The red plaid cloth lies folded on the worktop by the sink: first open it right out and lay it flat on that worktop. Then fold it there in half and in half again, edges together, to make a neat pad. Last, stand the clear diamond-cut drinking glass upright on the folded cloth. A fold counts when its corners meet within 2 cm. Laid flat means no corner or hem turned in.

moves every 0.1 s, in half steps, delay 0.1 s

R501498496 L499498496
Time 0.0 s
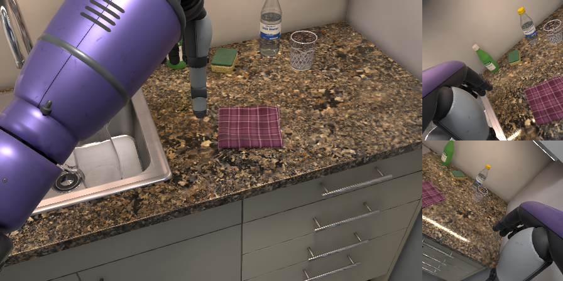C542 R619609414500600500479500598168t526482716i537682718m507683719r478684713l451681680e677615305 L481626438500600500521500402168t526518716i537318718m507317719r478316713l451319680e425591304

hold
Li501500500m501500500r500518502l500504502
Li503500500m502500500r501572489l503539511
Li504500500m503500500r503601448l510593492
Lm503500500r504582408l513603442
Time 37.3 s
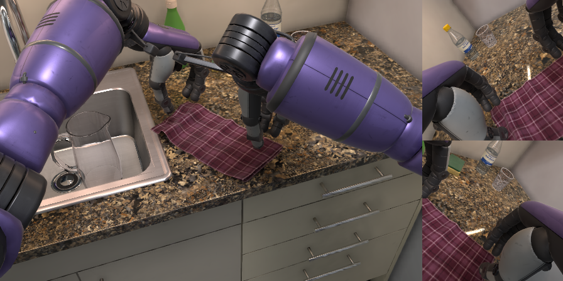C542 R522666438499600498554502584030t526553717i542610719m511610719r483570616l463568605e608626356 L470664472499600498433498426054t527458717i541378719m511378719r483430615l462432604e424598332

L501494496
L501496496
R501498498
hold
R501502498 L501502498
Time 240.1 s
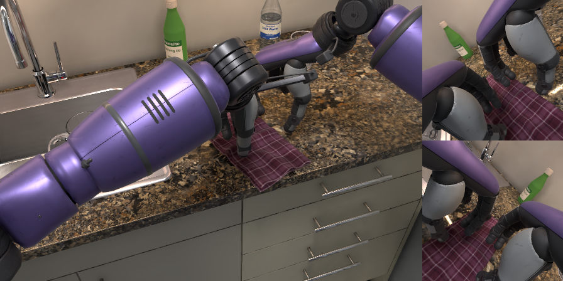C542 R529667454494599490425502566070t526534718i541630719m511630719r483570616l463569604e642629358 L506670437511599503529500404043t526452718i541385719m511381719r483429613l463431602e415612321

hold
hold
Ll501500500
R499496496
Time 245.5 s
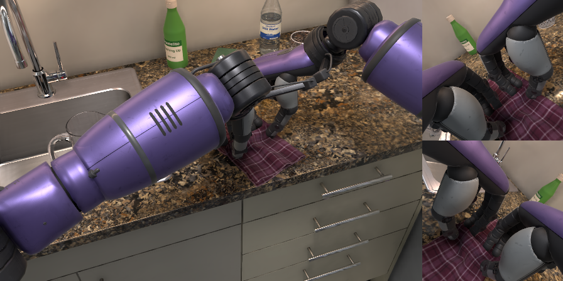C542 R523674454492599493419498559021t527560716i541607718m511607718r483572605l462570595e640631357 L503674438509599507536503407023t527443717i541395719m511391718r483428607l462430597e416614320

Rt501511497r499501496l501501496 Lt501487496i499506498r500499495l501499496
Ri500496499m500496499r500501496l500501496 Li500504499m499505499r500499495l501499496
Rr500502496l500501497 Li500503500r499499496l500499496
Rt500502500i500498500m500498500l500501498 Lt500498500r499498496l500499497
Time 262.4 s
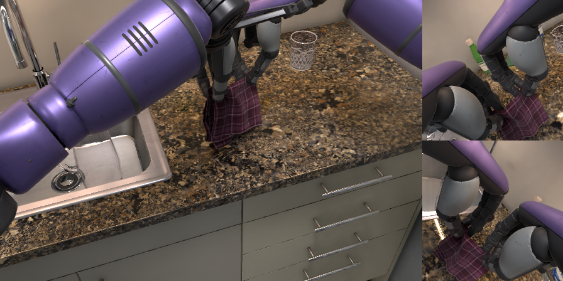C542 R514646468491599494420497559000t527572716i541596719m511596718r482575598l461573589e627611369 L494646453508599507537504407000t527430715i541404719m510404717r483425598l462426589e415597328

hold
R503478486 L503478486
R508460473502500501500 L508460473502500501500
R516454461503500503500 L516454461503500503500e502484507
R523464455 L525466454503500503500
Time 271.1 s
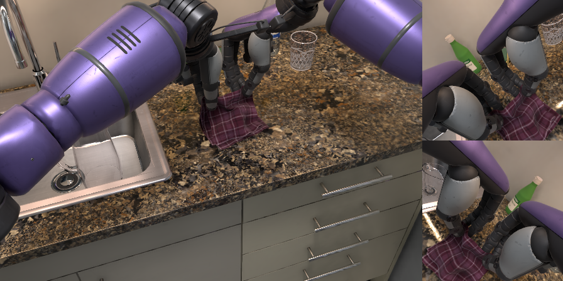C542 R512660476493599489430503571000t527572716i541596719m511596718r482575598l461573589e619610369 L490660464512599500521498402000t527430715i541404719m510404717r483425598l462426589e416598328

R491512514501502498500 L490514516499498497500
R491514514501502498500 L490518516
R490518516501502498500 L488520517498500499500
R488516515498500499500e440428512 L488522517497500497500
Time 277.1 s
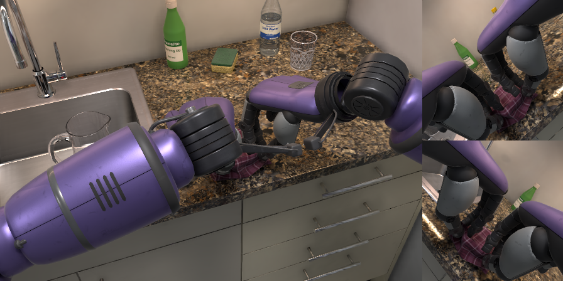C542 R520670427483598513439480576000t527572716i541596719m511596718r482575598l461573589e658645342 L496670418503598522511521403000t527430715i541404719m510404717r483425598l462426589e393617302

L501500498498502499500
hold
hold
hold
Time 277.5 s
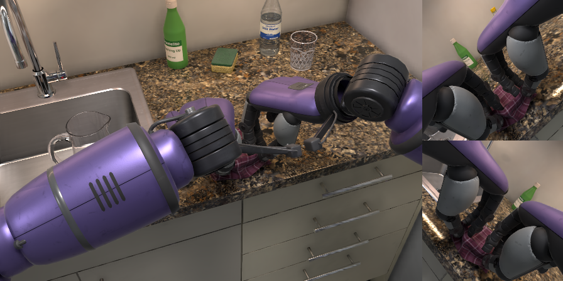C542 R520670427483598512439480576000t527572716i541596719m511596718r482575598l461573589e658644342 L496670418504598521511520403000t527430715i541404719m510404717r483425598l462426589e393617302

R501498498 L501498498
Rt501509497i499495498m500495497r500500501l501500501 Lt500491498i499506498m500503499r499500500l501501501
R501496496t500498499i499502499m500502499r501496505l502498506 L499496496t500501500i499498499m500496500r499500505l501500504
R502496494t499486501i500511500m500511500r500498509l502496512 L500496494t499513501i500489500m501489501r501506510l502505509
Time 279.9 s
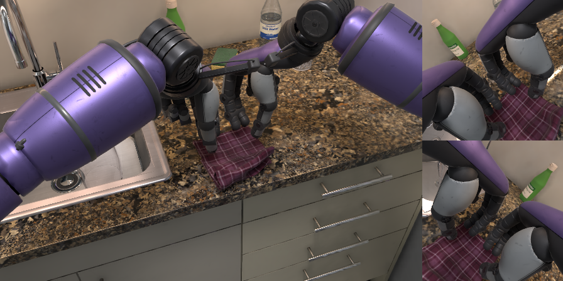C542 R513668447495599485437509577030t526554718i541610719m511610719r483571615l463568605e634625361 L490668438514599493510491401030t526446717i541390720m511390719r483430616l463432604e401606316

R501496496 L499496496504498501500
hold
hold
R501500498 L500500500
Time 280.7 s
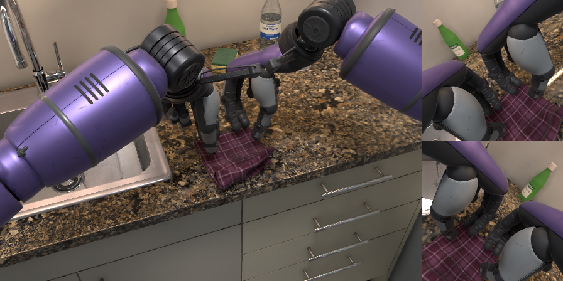C542 R513669447494599487438507578030t526554718i541610719m511610719r483571615l463568605e634626360 L490669438514599495511494401030t526446717i541390720m511390719r483430616l463432604e400607315

hold
R501506496 L501504496
R502514494 L502512494
R503518492 L502518494
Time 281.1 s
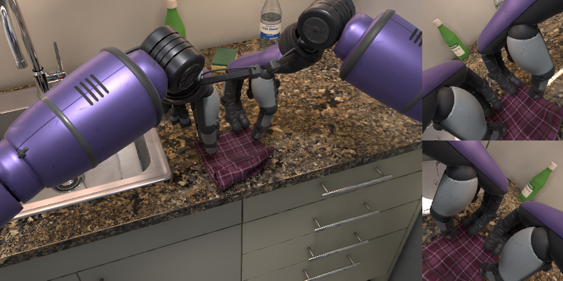C542 R513670447494599487438507578030t526554718i541610719m511610719r483571615l463568605e635626360 L490669438514599495511494401030t526446717i541390720m511390719r483430616l463432604e400607315

R502516494 L501518496
R501516496 L501516496
R501516498 L501516496
L501510496
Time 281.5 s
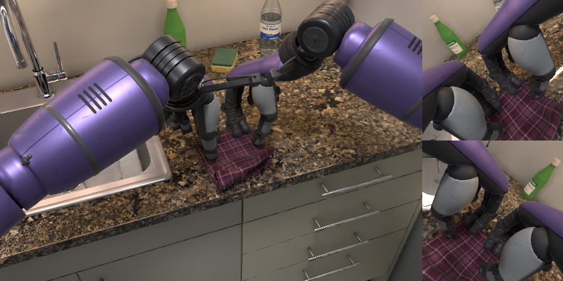C542 R513674447494599487438507578030t526554718i541610719m511609718r483571615l463568605e635628359 L490673437514599495511494401030t526446717i541390720m511390719r483430616l463432604e401609314

R501506496
Rm500502502
hold
R502506494m500503502 L501506492
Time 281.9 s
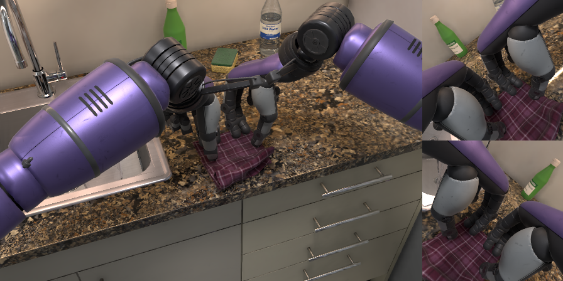C542 R513674447494599487438506578029t526554718i541610719m511608718r483571615l463568605e635628359 L490674438513599496511495401029t526446717i541390720m511391718r483430616l463432604e401610313

R505506485 L504506484m500498502
R510506472498502499500m501504502 L508506473498502499500
R514506467 L512506468e504504501
R514506467498502499500 L512508466496502499500
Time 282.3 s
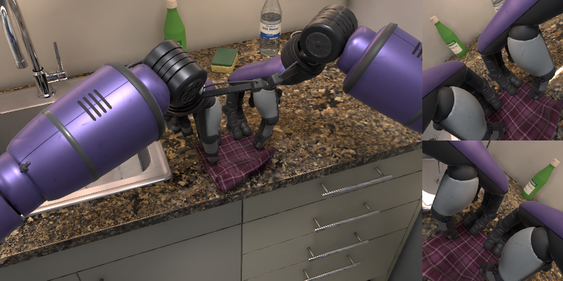C542 R514674444493599488439505579030t526554718i541610719m511610719r483571615l463568605e637630357 L491673434513599496511495401030t526446717i541390720m511390719r483430616l463432604e400610312

R512508468496502499500m500502502e503502499 L512508468496502499500
R512508468 L512508468496504499500
R512508466494502498500 L512508468
R513508464494502498500 L512508468496504499500m500498501
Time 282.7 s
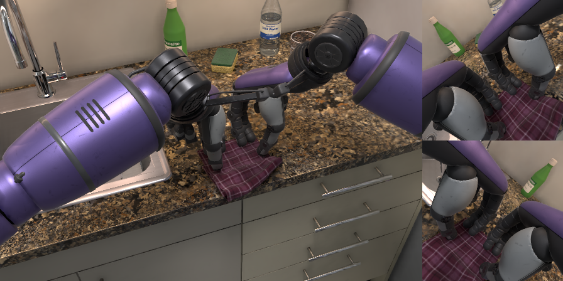C542 R517673438493599489440504580031t526554718i541610719m511611720r483571615l463568605e642633355 L493673429513599497509496401030t526446717i541390720m511390719r483430616l463432604e398611310

R512508466 L512508468
R512508466495500496500m500501501 L510508467
R512508466495502496500 L510508465494504500500
R512510468m499499500 L512508468
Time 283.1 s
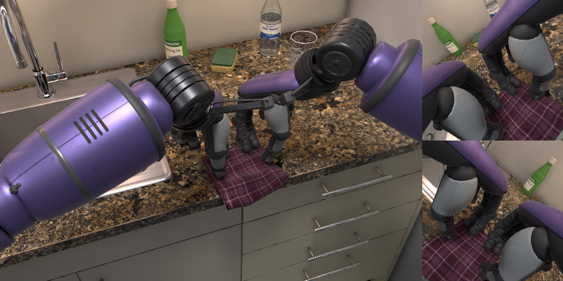C542 R519673431492599489441505581031t526554718i541610719m511611720r483571615l463568605e645636352 L495673423514599497508496400030t526446717i541390720m511390719r483430616l463432604e396612308

R508508479 L508508479496502499500m499498502
hold
Lm500498502
R501508496496500499500
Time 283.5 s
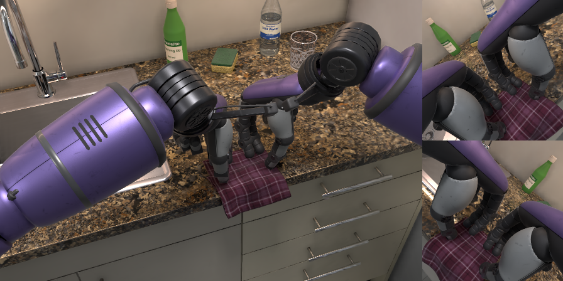C542 R520674428493599489442505581030t526554718i541610719m510610719r483571615l463568605e647637351 L496673420513599496506495400030t526446717i541390720m510390719r483430616l463432604e395613307

Rm501501501
hold
hold
hold
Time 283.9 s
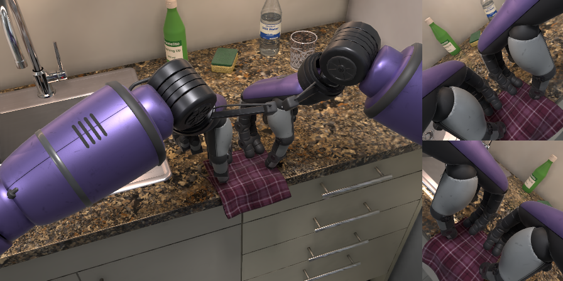C542 R520674428493599488442506581030t526554718i541610719m511609719r483571615l463568605e647637351 L496673420513599496506495400030t526446717i541390720m511390719r483430616l463432604e395613307

Rm500502502
Rm500503502
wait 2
Lm501497502
L501508496498500499500
R501508498502500501500 L501508498502500501500
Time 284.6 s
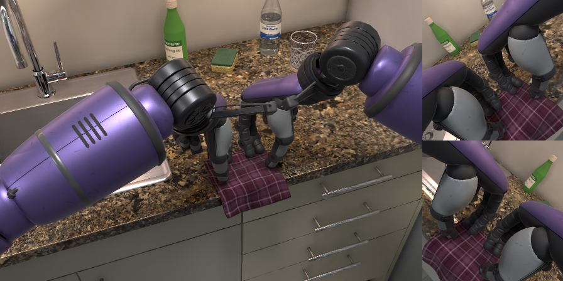C542 R520674428493599488442506581030t526554718i541610719m511609719r483571615l463568605e647637351 L496673420513599496506495400030t526446717i541390720m511390719r483430616l463432604e395613307

R498508506504500501500m500504502 L498510506
R492508521 L492508521500500500500m500496502e513496516
R488508534 L490508535e518490521
R487506542m500506502 L485508541m500494502
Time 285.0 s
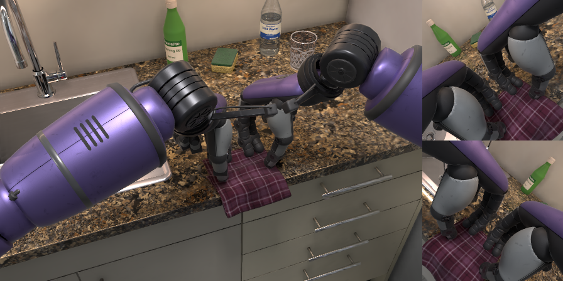C542 R519674430492599491442503581029t526553718i541610719m511608719r483571615l463568605e646637351 L495674422512599498506497400029t526446717i541390720m511392719r483430616l463432604e395613308

R489506541 L486506539
R490506539m500508503 L487506536m500492503
R488506538 L486506538m500491504
R488506538m500508504 L486506539
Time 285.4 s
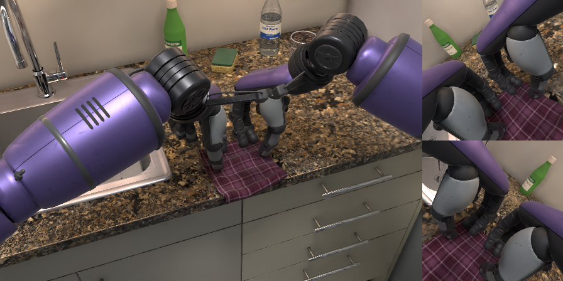C542 R517674439493599489442505581029t526553718i541610719m511608718r483571615l463568605e641633355 L493674431513599496506495400029t526446717i541390720m511393718r483430616l463432604e398610311

R488506538 L486506539m500491504
R488506538 L488508538
R489508541m501508504 L487508540
R493508542502500501500 L487508540503496499500m501492503e530494524
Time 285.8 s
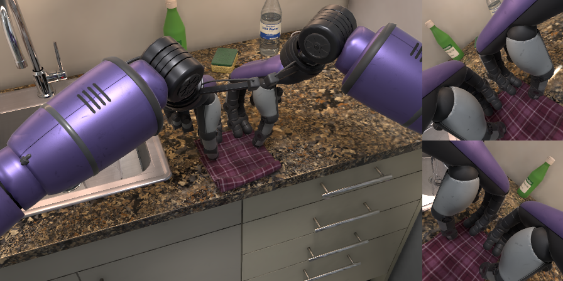C542 R514674448493599489441505581030t526554718i541610719m511610719r483571615l463568605e636629358 L490674439513599496505495400029t526446717i541390720m511391719r483430616l463432604e401609314

R494508545 L491508542
R494508547501498503500 L493508542m501491504
R494508545 L491508542502496501500
R494508545m500508503 L491508542
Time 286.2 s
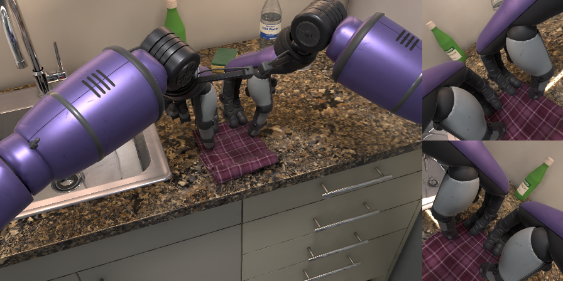C542 R512674457493599488440505580030t526554718i541610719m511610719r483571615l463568605e630624362 L488674449513599496507495400030t526446717i541390720m511390719r483430616l463432604e405606318

R492508544502500501500 L493510542
R494510545 L491510542503496499500
R494508545504500501500 L491510542
R495508543504498501500 L491510542502496501500m500493503
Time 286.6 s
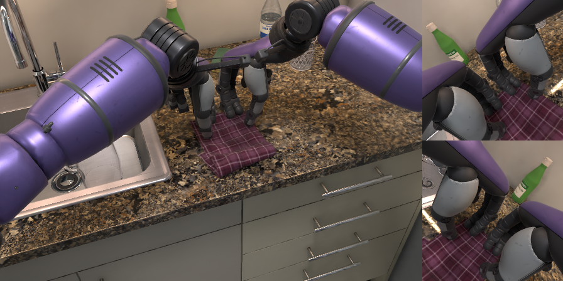C542 R510673467493599488439505579030t526554718i541610719m511610719r483571615l463568605e624618365 L487673458513599497509495400030t526446717i541390720m511390719r483430616l463432604e411604323

R494508545 L493510542e552486532
R494508545502500501500 L493508542502496501500e552484532
R495508537 L491508535
R500508517 L494510517503498499500
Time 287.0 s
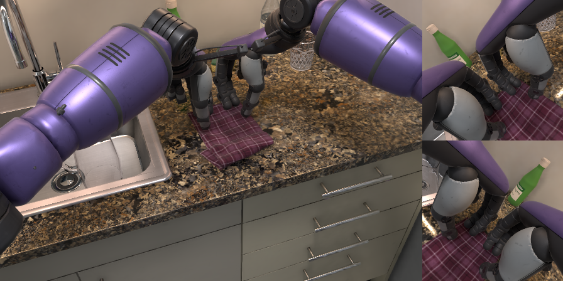C542 R508673477493599488437505578030t526554718i541610719m511611719r483571615l463568605e616610368 L485673468512599497510495401030t526446717i541390720m511390719r483430616l463432604e417601328

hold
Rm500507503
Rm500506503
hold
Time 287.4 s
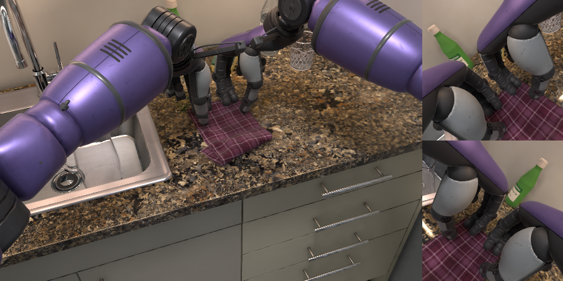C542 R508673479493599489438504578031t526554718i541610719m511612720r483571615l463568605e615609369 L485673470513599498511496401030t526446717i541390720m511389719r483430616l463432604e418601328

R503508497m500505503 L501508496
R505508481m500505503 L505508481498502499500
R509510463498502499500 L507508464
R511510451496504499500m500502502 L508510454496504499500
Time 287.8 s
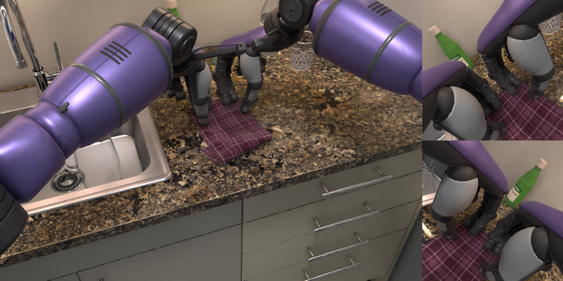C542 R508673479492599490438503578032t526554718i541610719m511613721r483571615l463568605e617611368 L485673469512599499511497401031t526446717i541390720m511387720r483430616l463432604e417601327

R511510451m500501501e504508495 L507512451m500499501
R509512452492502497500m500499500 L508512454494504498500m500501501
R510512455492502497500m500499500 L508512454492506497500m500502501
R509510452m500498500 L509510452m500503500
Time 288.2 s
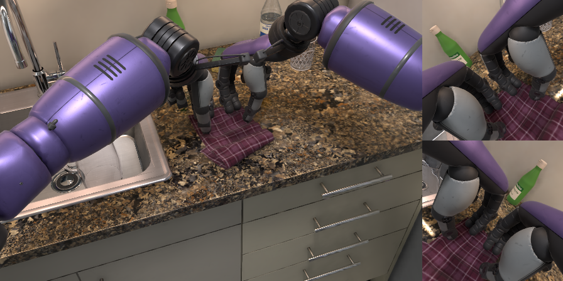C542 R510673469492599492441502581032t526554718i541610719m511614721r483571615l463568605e626618365 L486673461512599500509499400033t526446717i541390720m511384721r483430616l463432604e411604323

R511510453492502497500 L507510451492504497500m500503500
R511508453491502497500m500499500 L508510454492504497500e501504498
R511508453491502497500m500499500 L508510454492504499500m500502500e502500501
R511508453 L508508454492504499500
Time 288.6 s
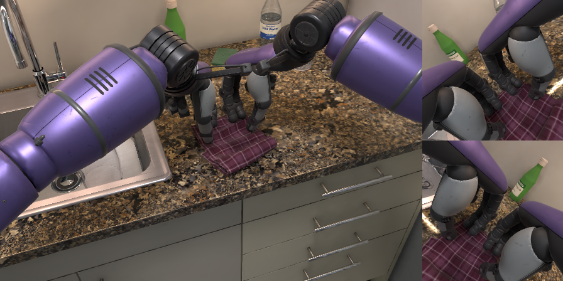C542 R512673460492599491443502582031t526554718i541610719m511611720r483571615l463568605e631624362 L488673452513599499507498400030t526446717i541390720m511389720r483430616l463432604e405607319

R513508454m501500500 L511508453
R511508453494500498500 L511508453
R511506451 L511508451494502498500m499499500
R511506451 L511508451494504500500
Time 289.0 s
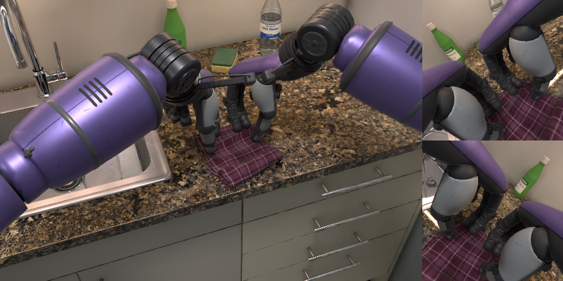C542 R514674450491599491444503583030t526553718i541610719m512609719r483571615l463568605e636629358 L490673443513599498505497400029t526446717i541390720m511391720r483430616l463432604e401608315

R513506454 L511508451
R513506454492500497500 L513506454
R511506453m499501501 L513506452494502498500e501504498
R511506453 L511506451m501498501
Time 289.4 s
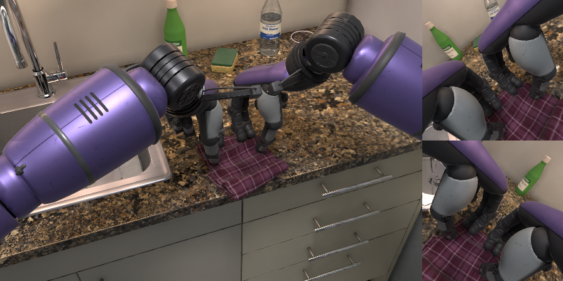C542 R516674441491599490445503583030t526554718i541610719m512610719r483571615l463568605e641633355 L492674433513599497504497400029t526446717i541390720m510391719r483430616l463432604e398610311

R513506454m499502501 L511506453494502500500
R513506452e505502498 L513506454
R512506455 L512508455
R508506471 L507508469
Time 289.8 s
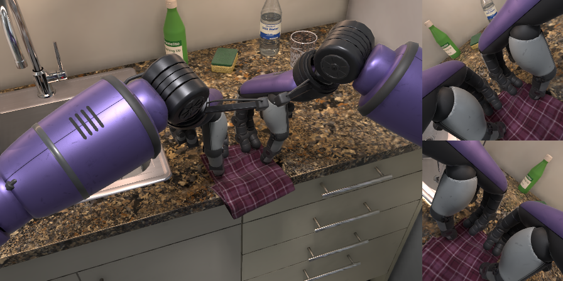C542 R519674431491599490445504583030t526553718i541610719m510610719r483571615l463568605e645637351 L494674424513599497504496400030t526446717i541390720m511390719r483430616l463432604e395612308

R503506486m501501501 L503506486494502498500
hold
Lm500499502
Lm500498502
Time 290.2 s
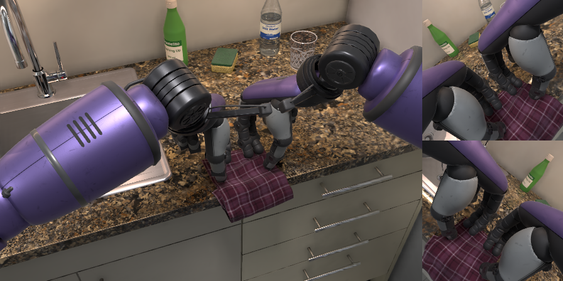C542 R519674428492599489445505583030t526553718i541610719m511609719r483571615l463568605e647637351 L495674421513599496503495400029t526446717i541390720m511391718r483430616l463432604e394612307

Lm500497502
hold
hold
R503506491494502498500 L502508490494502500500m500497502
R505506481491504497500m500503502 L504506482490504498500
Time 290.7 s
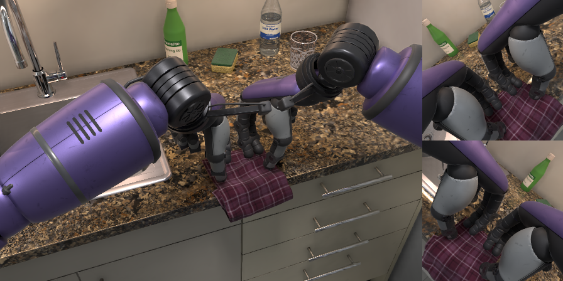C542 R520674428492599488445506583030t526553718i541610719m511610719r483571615l463568605e646637351 L495673421513599495503494400030t526446717i541390720m511391719r483430616l463432604e394612307

R508506473491504497500 L507506475491504497500m500497502
R511506470492504497500 L510508474492502497500
R511508470 L510508472494504498500
R511508470494502498500 L510508472
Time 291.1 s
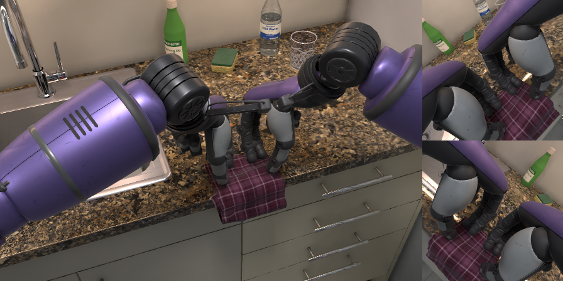C542 R521673423493599484448510585030t526553718i541610719m511610719r483571615l463568605e646638350 L497673416514598490500490400030t526446717i541390720m511390719r483430616l463432604e394611307

R510508472494502498500 L510508474496504499500
R510508472496504499500 L510508474496504499500
R511508470 L510508474496504499500e505500504
R511508470497502497500 L510508474496504499500
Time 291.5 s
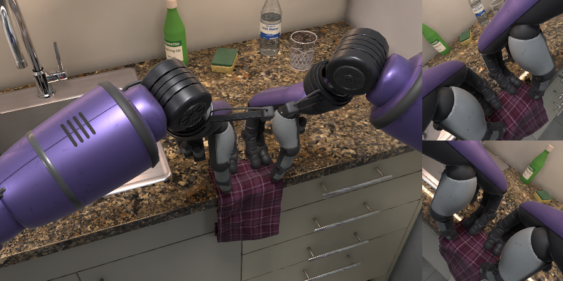C542 R523673418492598484450510586030t526553718i541610719m511610719r483571615l463568605e649640348 L498673412514598490497490401030t526446717i541390720m511390719r483430616l463432604e393612306

R508508477 L508508479m501497502
hold
hold
hold
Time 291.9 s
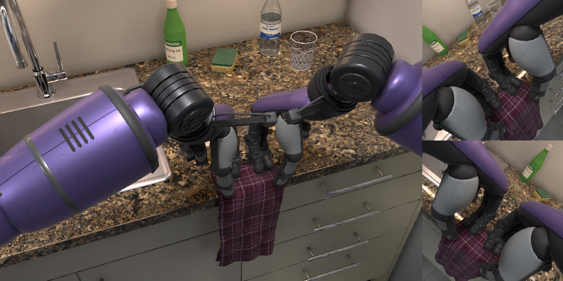C542 R524673415493599485451510586030t526553718i541610719m511610719r483571615l463568605e650641346 L499673409514598490496490401030t526446717i541390720m512390719r483430616l463432604e392612305

R501508496496500499500 Lm500496502
hold
Rm499503501
hold
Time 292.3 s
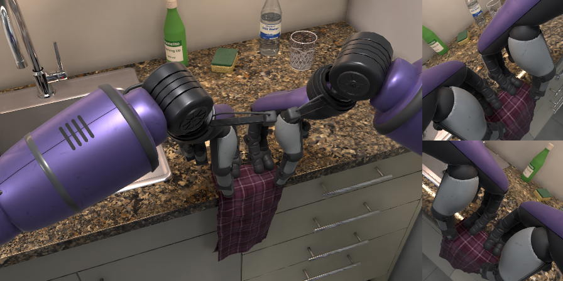C542 R524673415493598484451511586030t526553718i541610719m511610719r483571615l463568605e650641347 L499673409514598489496490401030t526446717i541390720m511390719r483430616l463432604e392612305

Lm500496502
hold
Rm501502502
hold
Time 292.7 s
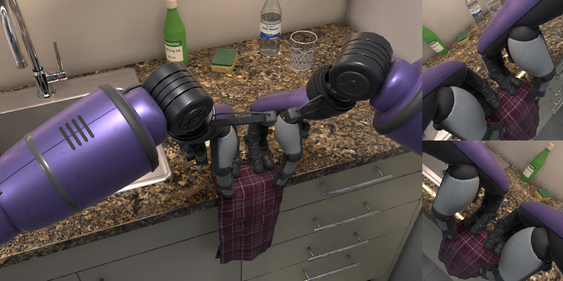C542 R524673415493598484450511586030t526553718i541610719m510610719r483571615l463568605e649641347 L499673409514598489496490401030t526446717i541390720m511390719r483430616l463432604e392612305

R502508501 L501510498m500496502
R498508512500498500500 L497510508500498500500
R493508525502496501500 L494510517502496501500
R490506533502494501500m500506503 L489508524502494501500
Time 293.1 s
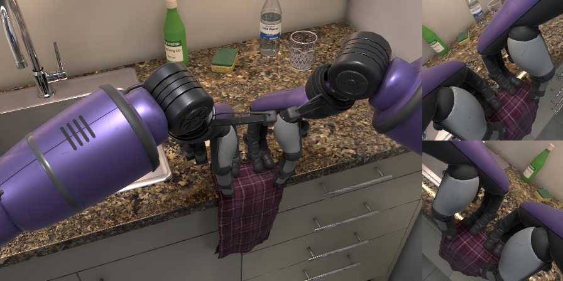C542 R524674417493599484450510586029t526553718i541610719m511607718r483571615l463568605e649641347 L499673410514599490497490401029t526446717i541390720m511392719r483430616l463432604e392612305

R490506535502494501500 L489508530502494501500m500493503
R488506538m500508504 L487506536502494501500m500492503
R486506544501498503500m500509504 L485506541
R484506550 L483506547m500491503
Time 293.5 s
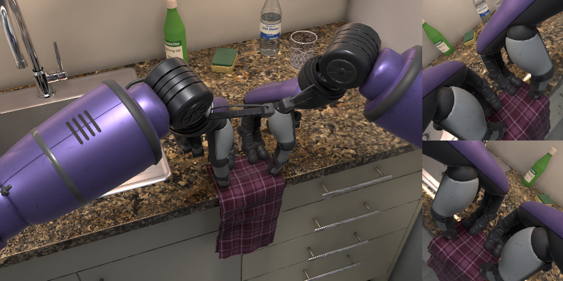C542 R521674425494599485446509584029t526554718i541610719m511607718r483571615l463568605e646638350 L497673418514599492501492400029t526446717i541390720m511392718r483430616l463432604e394612307

R483506551m501509504 L481506551m500491504
R486506550m501510504 L481506551e525490526
R486508550m501510504 L481506551e525490526
R485508552m500511504 L482508549e527494525
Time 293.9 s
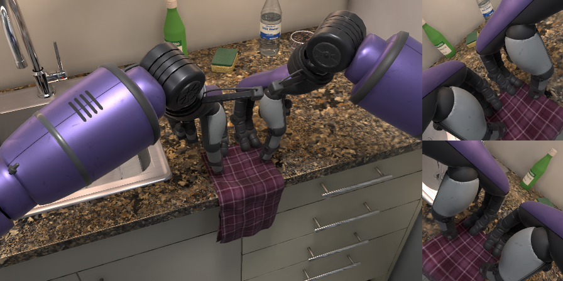C542 R517673435494599484445510583029t526554718i541610719m511608719r483571615l463568605e640633355 L493673429513599491500491400029t526446717i541390720m511391719r483430616l463432604e397609311

R484508550 L482508549503498499500m500491504e530498524
R484508550m500511504 L481508551m501491504e532496524
R486508550504500501500 L481508551
R485508552 L482508549
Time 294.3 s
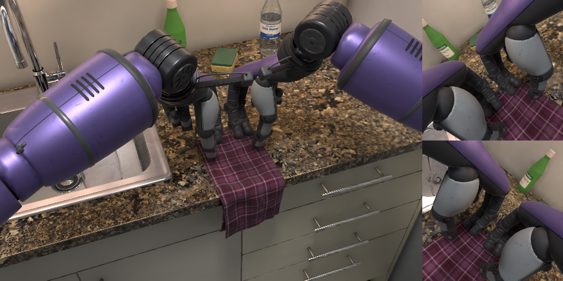C542 R514673447494599484445510583030t526554718i541610719m511609719r483571615l463568605e634628359 L490673439514599491501491400029t526446717i541390720m511391719r483430616l463432604e401607315

R485510552 L482510549m500491504
R486508550 L482510549
R484508550 L481508551
R486508550 L482510549503496499500
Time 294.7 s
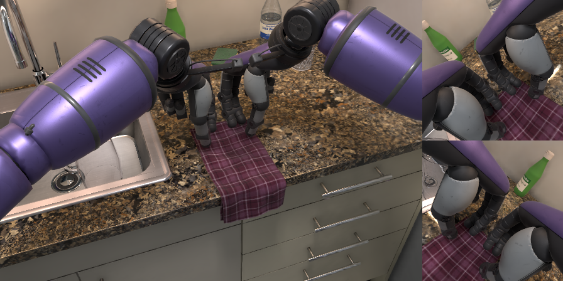C542 R510673458494599484445510583030t526554718i541610719m511610719r483571615l463568605e627622363 L486673450514599491501491400030t526446717i541390720m511390719r483430616l463432604e405604320

R486510550m501509504 L480510548
R486510550 L482510549
R484510550 L482510549m501491503e551484536
R486510550 L482510549
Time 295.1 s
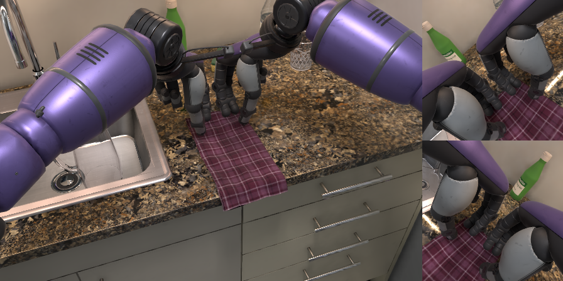C542 R507673469494598484445510583030t526554718i541610719m511611719r483571615l463568605e618614366 L483673461514599491501491400030t526446717i541390720m511390719r483430616l463432604e411602324

R487508548 L482510549
R487508546504500501500 L482508549
R487508540e429424514 L484508543m500491504
R496508524e450442509 L489510524
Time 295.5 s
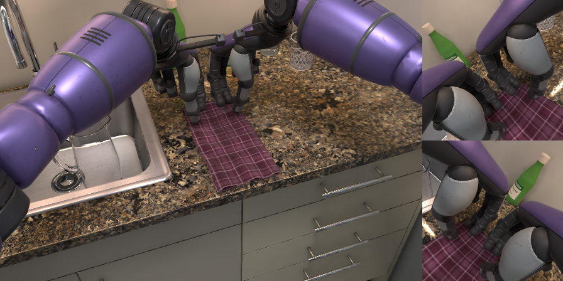C542 R503673480494598483443511582030t526554718i541610719m511611719r483571615l463568605e607604369 L480673472515598491501490400030t526446717i541390720m511389719r483430616l463432604e419597330

Rm500509504
L499510496
hold
R503506497t500495500i500505500m500512502 L499506497t500505500i500495500m500487503
